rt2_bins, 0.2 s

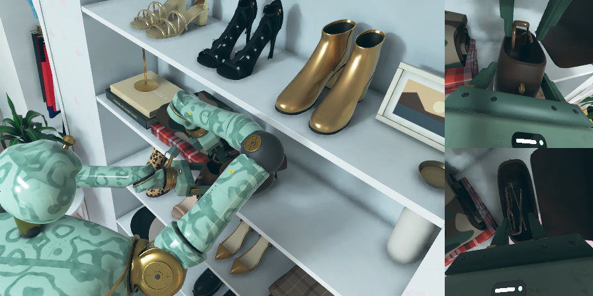R 443 -354 1331, 13 -50 -85, -92 -39 9, 40. L 428 -332 1258, 31 -93 -20, -95 -32 0, 89. Camera -452 -345 2071, 78 -1 -62, 3 -100 6

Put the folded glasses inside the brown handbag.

0 127 127 126 132 129 128 170 128 128 128 128 128 128 55
